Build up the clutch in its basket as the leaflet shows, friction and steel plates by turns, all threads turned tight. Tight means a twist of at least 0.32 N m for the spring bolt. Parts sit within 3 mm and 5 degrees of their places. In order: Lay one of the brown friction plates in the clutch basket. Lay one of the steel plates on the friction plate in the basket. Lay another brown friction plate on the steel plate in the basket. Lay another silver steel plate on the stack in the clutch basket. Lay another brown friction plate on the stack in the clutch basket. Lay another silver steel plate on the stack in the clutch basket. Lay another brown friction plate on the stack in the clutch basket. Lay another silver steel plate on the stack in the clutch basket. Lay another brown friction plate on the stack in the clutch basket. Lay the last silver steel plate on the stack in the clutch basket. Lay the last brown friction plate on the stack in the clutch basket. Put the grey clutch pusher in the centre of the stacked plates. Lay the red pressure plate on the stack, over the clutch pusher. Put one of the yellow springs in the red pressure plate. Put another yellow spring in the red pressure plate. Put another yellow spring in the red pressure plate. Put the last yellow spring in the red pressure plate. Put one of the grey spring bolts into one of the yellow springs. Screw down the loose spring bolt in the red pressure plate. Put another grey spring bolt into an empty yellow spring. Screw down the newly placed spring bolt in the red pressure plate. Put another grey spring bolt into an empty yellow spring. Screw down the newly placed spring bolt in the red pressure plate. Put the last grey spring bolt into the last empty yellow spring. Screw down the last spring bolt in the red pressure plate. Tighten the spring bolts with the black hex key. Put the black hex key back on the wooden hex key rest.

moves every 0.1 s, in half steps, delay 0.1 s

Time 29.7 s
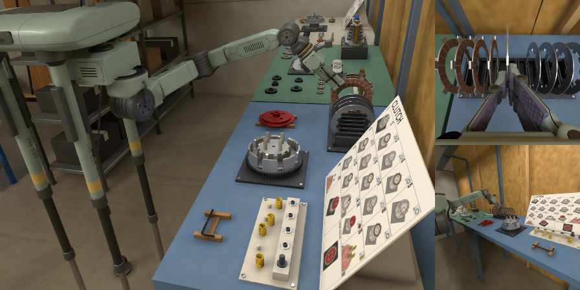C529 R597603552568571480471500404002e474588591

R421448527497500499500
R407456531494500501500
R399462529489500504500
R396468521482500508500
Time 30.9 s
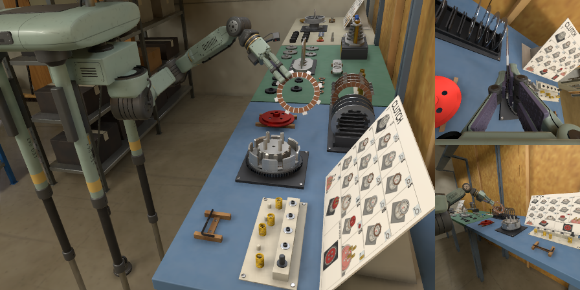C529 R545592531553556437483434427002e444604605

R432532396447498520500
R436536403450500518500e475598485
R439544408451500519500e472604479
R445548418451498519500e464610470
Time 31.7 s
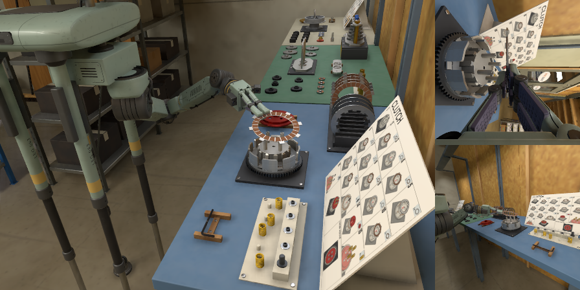C529 R525609499547516413505401484002e430644594

R494512494493500504500
hold
hold
hold
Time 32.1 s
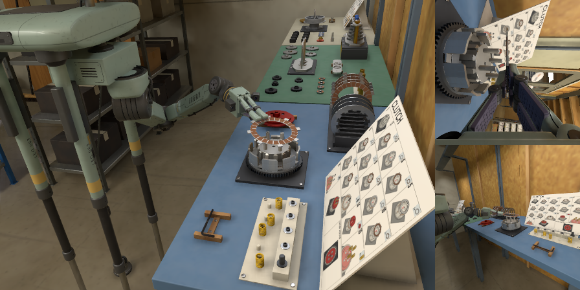C529 R524610499547514413507401487002e428646593

R502510499
R502522499
R500538500
R501548502
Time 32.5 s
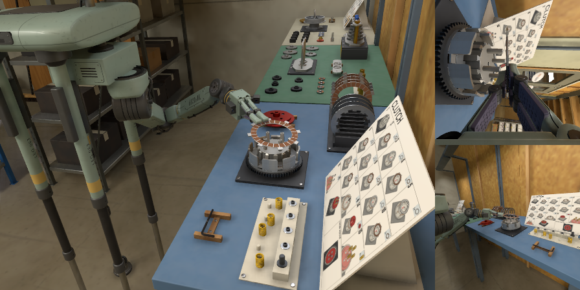C529 R524615499547514413507401488002e426649591

R501546502500502500500
R500536500
R500522500
R500512500
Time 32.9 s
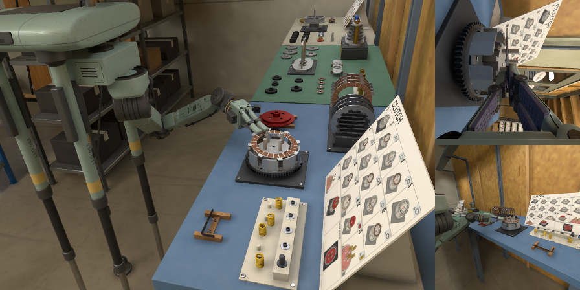C529 R525623499546514412506401488002e423654588

hold
hold
hold
R500498500500500500510
R500498500500500500503
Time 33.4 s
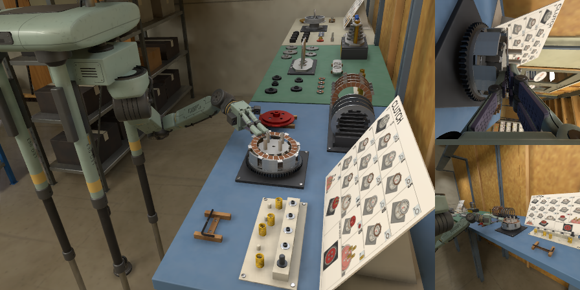C529 R525623499546514412507401487003e423654588

R500496500
R498498501
R494496510
R489496518
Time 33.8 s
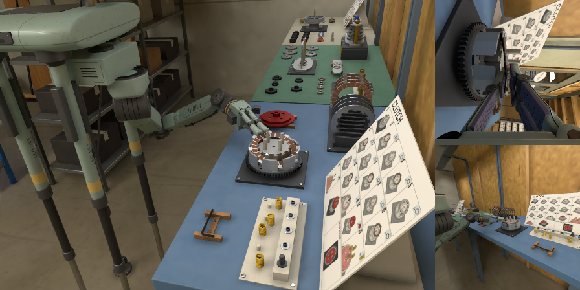C529 R524622499546514412507401487008e422654588

R488496523
R489496520
R494498513
hold
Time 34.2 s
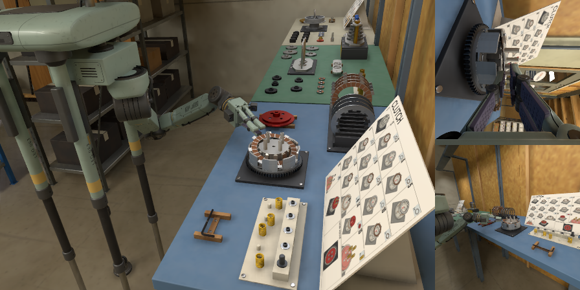C529 R522622504546514413507401487008e419654588

hold
hold
R500492500
R502484499
R503480494
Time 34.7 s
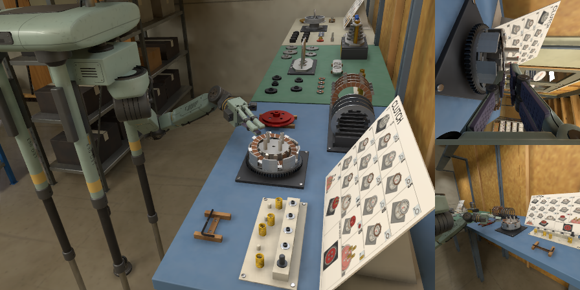C529 R522621504546514412507401487008e420653588

R506480490
R509490483
R511502480
R509514483e507514489
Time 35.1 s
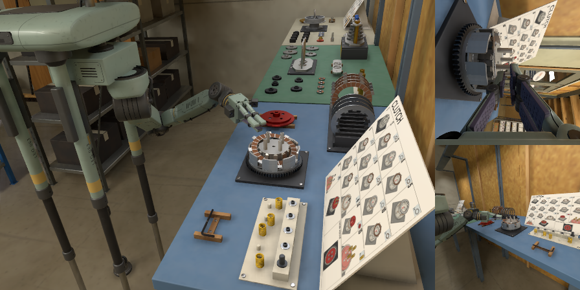C529 R523618501546514412507401487008e424651590

R504522491e495520484
R501520497e488516488
R500518500e492510493
Re495504499
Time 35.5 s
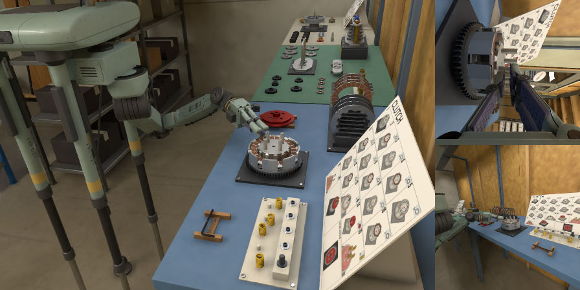C529 R524622499546514412507401488008e423654587

hold
R500500500
hold
R500500500
R498492504
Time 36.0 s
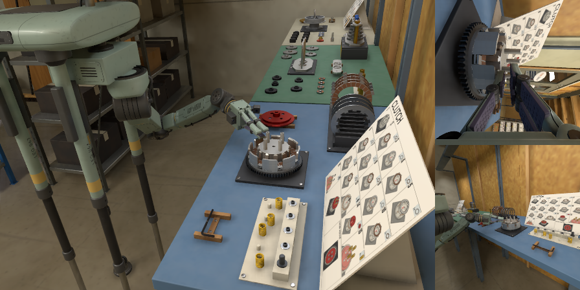C529 R524622499546514412507401487008e423654587

R498480508
R503468512503498498500
R509460516510498494500
R526460517521496488500
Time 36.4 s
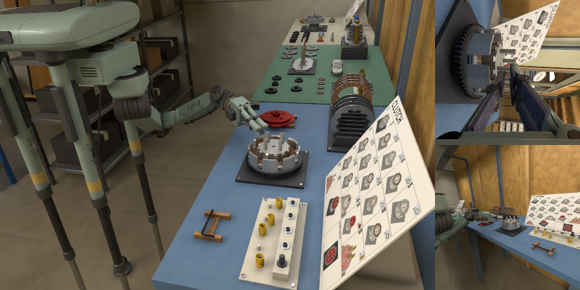C529 R524618501547516413506401485008e425649591

R543468519529492483500
R564478518540490477500
R576488518548490475505
R582490517552492474500
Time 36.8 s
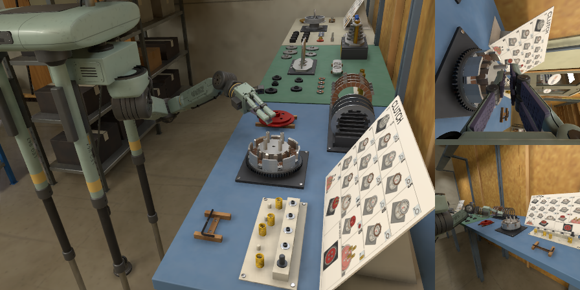C529 R535612505554529421494408462008e437631600

R583490516555494475503
R582492517554496478500
R583492519555498479500
R583494519557500483500
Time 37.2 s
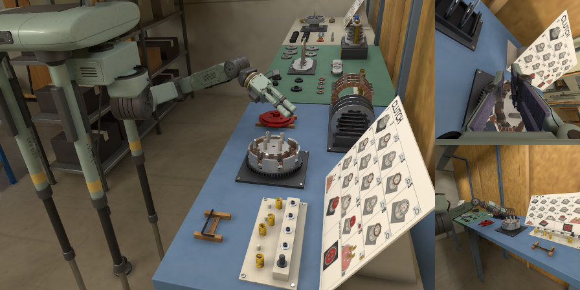C529 R552610508562548438483431429011e452610602

R583494519558500485500
R585494518560502488500
R580494518558504489500
R571494519553506492500
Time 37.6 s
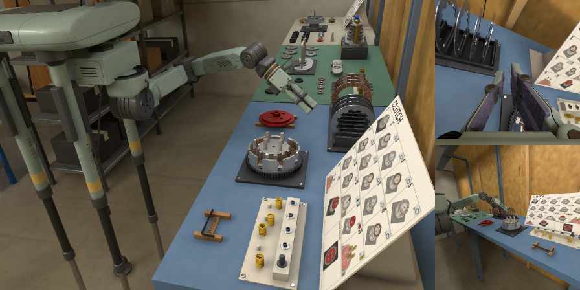C529 R570608512567563461475469408011e467590596

R561496518545504494500
R544498512533502497500
R527500507522502499500
R513502506
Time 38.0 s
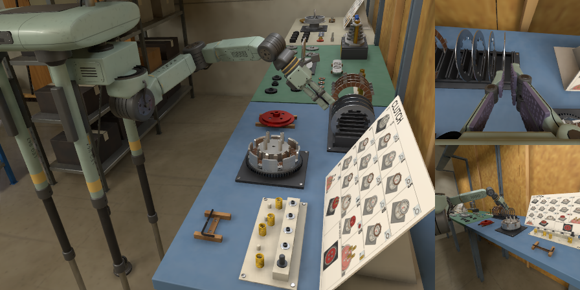C529 R582607515568570479471499404011e475580589

hold
R501502502
hold
R502502499
R506506499
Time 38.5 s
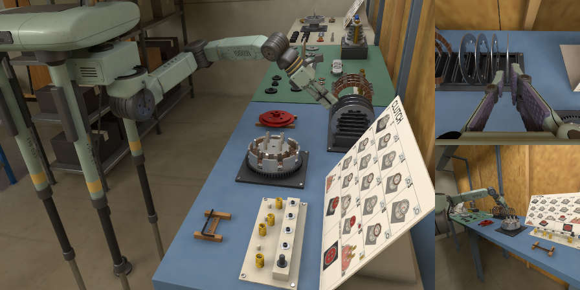C529 R582607515568571479471500404011e476580589

R511514496
R521524492
R529532490
R525528492
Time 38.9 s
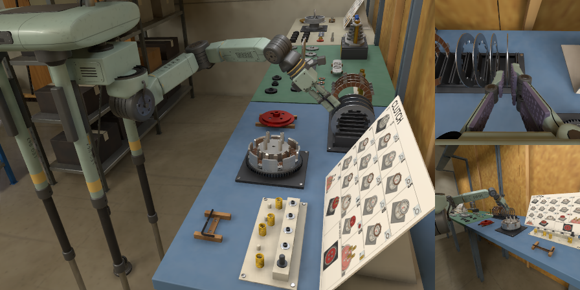C529 R586610514568571480471500404011e479582587

R518518494
R508508498
hold
hold
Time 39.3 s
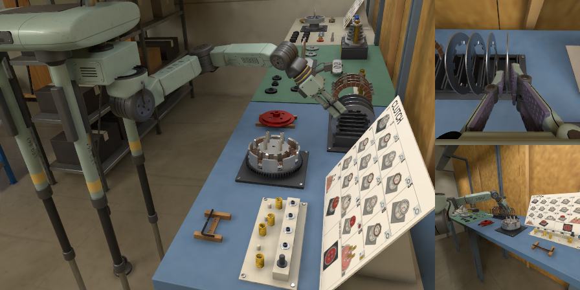C529 R589614513568571479471500404011e481583586

R500500500500500500489
hold
hold
hold
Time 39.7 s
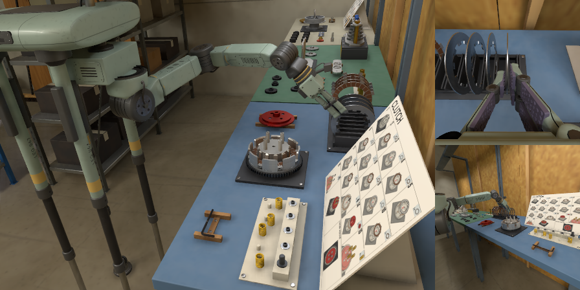C529 R589614513568571479471500404002e481583586

hold
hold
R500492500
R498480501
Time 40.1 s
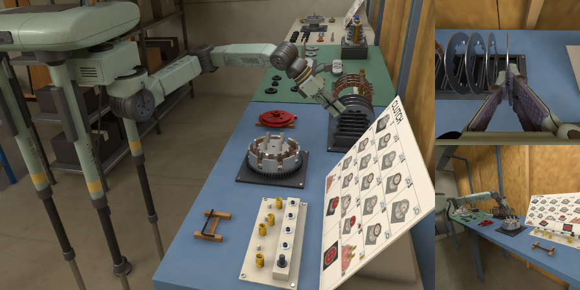C529 R589614513568571479471500404002e481583585

R494464501
R484452505
R465444511
R442440520
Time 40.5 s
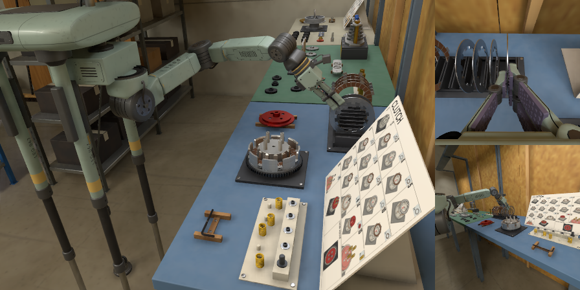C529 R585605514568571480471500404002e478579587

R418440529498500501500
R401448532495500503500
R396456533487500505500
R398464527477498509500
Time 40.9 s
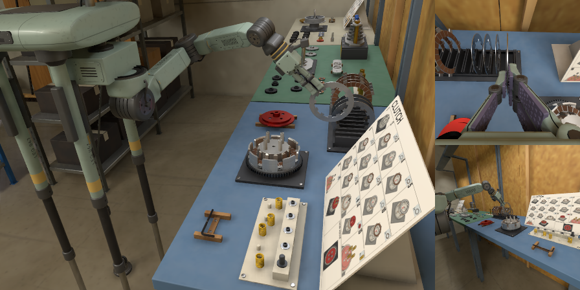C529 R566593520567571477472495404002e463575596

R412476512464498514500
R424486493455498517500
R433496477445498521500
R441502463441498523500
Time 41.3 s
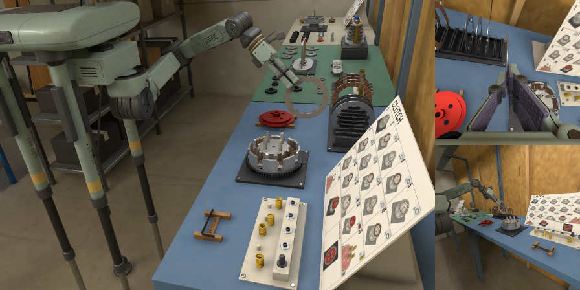C529 R549590520560567457476464410002e452586602

R444512456439498522500
R444520452439498522500
R444528452439498522500
R444536452440498524500
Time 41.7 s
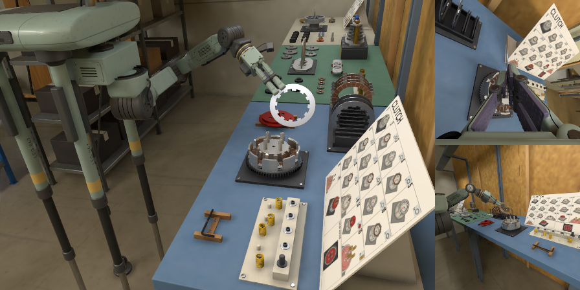C529 R537593510552551432486426434002e446605604

R447548452440498524500
R451554457440498521500
R458556464447498520500
R472550475456498516500
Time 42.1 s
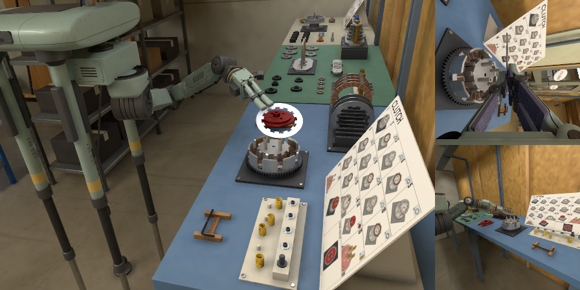C529 R527604501548525416500404471002e435634599

R482538485468500512500
R491526492481500507500
R496514498493500504500
hold
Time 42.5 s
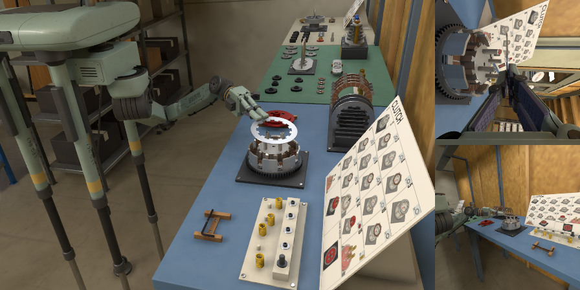C529 R524610498547514413506401487002e428647592

hold
hold
R500510500
R502522499497500499500
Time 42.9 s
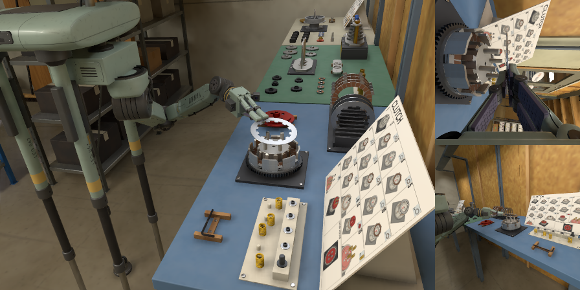C529 R524611499547515413506401487002e428647592

R502536499
R500546500
R500544500
R500534500
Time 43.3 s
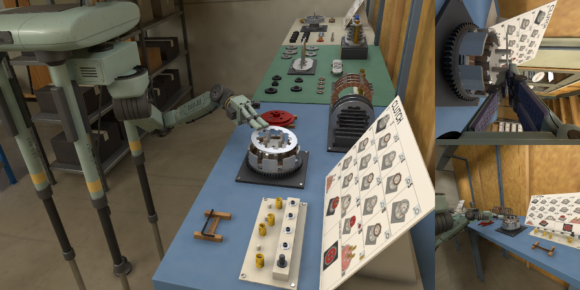C529 R525620498547513413506401488002e424653588

R500522500
R500512500
hold
hold
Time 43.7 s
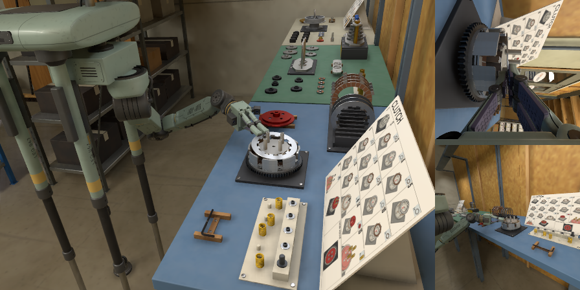C529 R525623498547514413506401488002e423654587

hold
R500498500500500500510
hold
R500496500
R498496501
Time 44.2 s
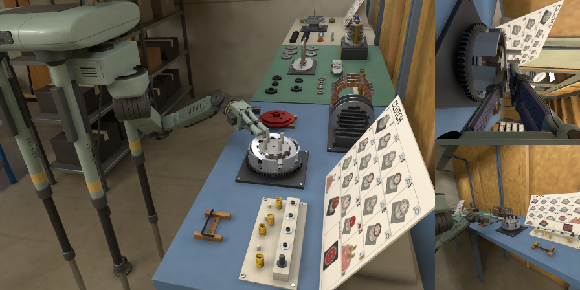C529 R525622499547514413506401488015e423654587

R495500507
R489500518500500500493
R488496523
R488496523
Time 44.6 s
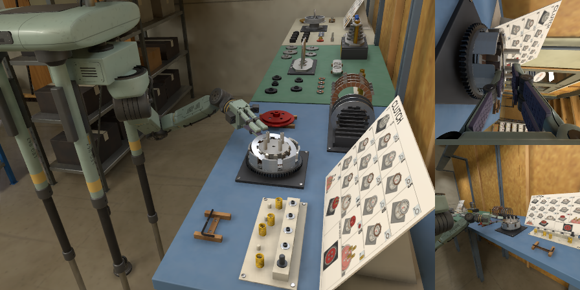C529 R523622502547513413506401488010e420654587

R492498514
hold
hold
hold
hold
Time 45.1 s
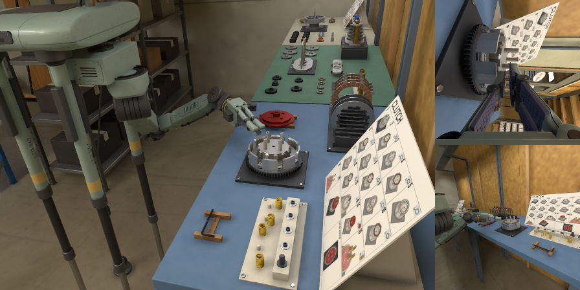C529 R522622503547513413506401488006e418654587

hold
R499490503
R500480507
R503468517506498499500
R514460529511496496500
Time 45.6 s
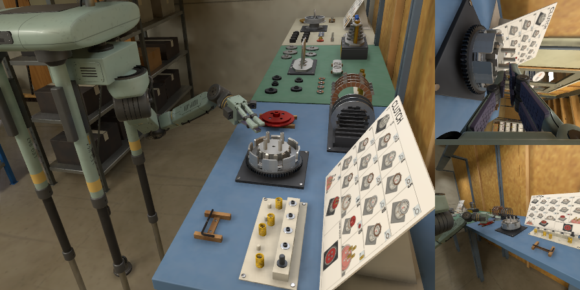C529 R522618505547515413506401486006e420651589

R537460543521496488500
R560466555531494482500
R584476565541492479500
R596486569548492475503
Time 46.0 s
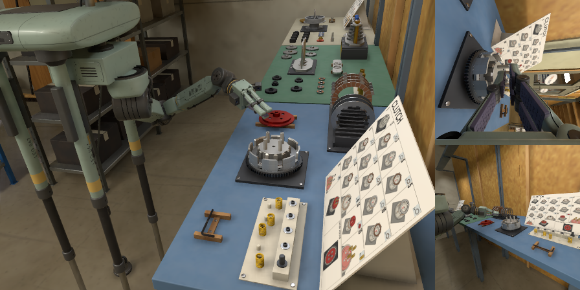C529 R534611516553528420496406465006e429637598

R602490572552492474500
R602492572553492476504
R606492575554494478500
R606492575555498479500
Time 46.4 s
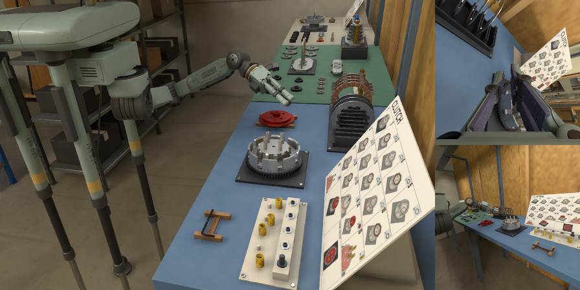C529 R556608532562546436484428432010e442619603

R603494574557500483500
R605492577560500484500
R605492577560502488500
R601494573558504492503
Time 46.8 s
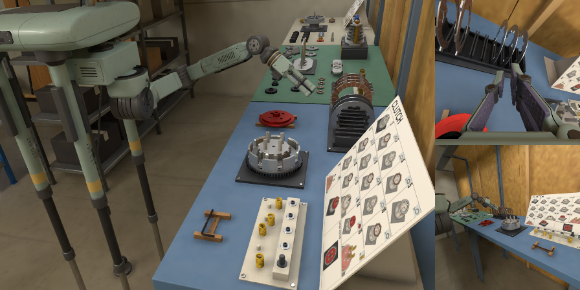C529 R577606547566562458476464410010e457602601

R593494568553504492503
R578496559545504494503
R556496544533502497500
R535500528522500499500
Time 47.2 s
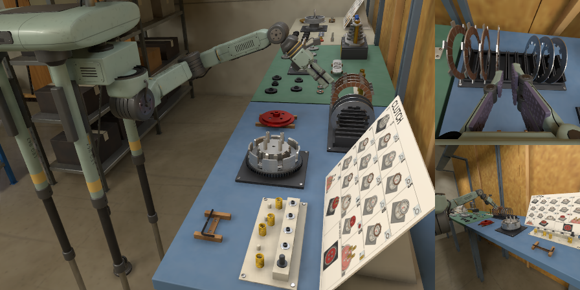C529 R594605559567570476471494404013e469590595

R516502516512500497500
R504502507
hold
hold
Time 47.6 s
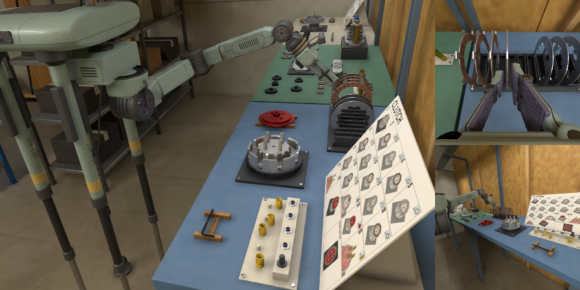C529 R596605561568571480471500404013e471589594

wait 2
R501502502
hold
R500502500
hold
